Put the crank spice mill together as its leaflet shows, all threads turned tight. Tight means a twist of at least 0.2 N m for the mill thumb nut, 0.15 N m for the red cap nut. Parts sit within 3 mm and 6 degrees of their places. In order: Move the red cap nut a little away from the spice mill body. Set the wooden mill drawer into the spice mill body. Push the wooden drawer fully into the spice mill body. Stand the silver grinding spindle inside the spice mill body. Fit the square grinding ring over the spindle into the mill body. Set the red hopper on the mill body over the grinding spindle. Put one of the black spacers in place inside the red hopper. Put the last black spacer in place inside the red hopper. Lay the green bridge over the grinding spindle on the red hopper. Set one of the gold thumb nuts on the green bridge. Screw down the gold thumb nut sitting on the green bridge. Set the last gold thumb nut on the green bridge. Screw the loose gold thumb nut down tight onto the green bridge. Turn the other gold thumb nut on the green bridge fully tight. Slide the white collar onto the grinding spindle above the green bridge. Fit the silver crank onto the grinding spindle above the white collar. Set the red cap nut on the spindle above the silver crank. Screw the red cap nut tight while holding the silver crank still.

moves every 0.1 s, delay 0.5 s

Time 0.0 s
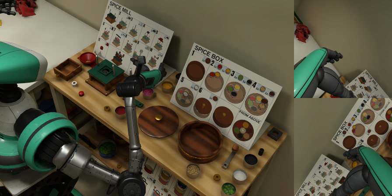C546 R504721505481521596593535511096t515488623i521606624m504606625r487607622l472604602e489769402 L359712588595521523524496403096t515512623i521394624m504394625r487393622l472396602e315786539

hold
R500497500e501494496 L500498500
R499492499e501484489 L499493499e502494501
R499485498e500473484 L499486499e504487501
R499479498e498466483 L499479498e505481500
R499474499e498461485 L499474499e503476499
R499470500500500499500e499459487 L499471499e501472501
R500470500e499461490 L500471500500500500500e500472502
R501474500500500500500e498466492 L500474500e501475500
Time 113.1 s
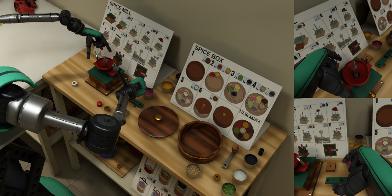C546 R484775529461573556582500557039t515510624i515584625m506543574r490540566l478539559e470708411 L444767578522590462413501451064t515507625i515399625m506457574r490460566l478461559e329716568

L463508515494484494500
L463509516494484494500
L464508515494484494500
L468507513494486495500
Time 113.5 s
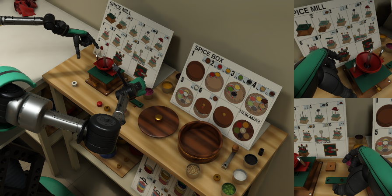C546 R484775529461573556582500557039t515510624i515584625m506543574r490540566l478539559e470708411 L430770584539584462427503432065t515507625i515399625m506457574r490460566l479461559e311717568

L475505510495489496500
L487503506497493497500
hold
hold
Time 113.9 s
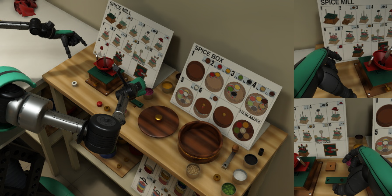C546 R484775529461573556582500557039t515510624i515584625m506543574r490540566l478539559e470708411 L416773591554577466444502417065t515507625i515399625m506457574r490460566l479461559e296718565

hold
hold
R498500499 L498500499 B501500500
R495500497 L495500497 B504499500
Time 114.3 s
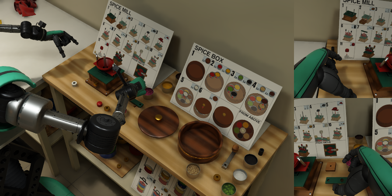C546 R484775529461573556582500557039t515510624i515584625m506543574r490540566l478539559e470708411 L409774594561573469454500411065t515507625i515399625m506457574r490460566l479461559e291718563

R493500496 L492500496 B507498500
R492500496 L492500495 B510497499
R493501496 L492500496 B510497499
R494500496 L494501495 B509497499
L495500498
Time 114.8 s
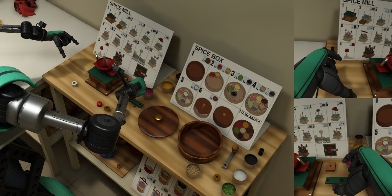C546 R484775529461573556582500557039t515510624i515584625m506543574r490540566l478539559e470708411 L409775594561573468454500411065t515507625i515399625m506457574r490460566l479461559e290718563

R497499498
hold
hold
hold
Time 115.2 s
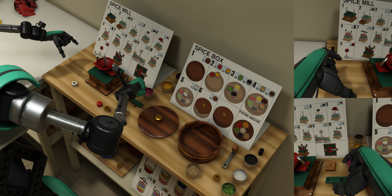C546 R484775529461573556582500557039t515510624i515584625m506543574r490540566l478539559e473709410 L409775594561573468454500411065t515507625i515399625m506457574r490460566l479461559e290717564

R501500501
hold
hold
hold
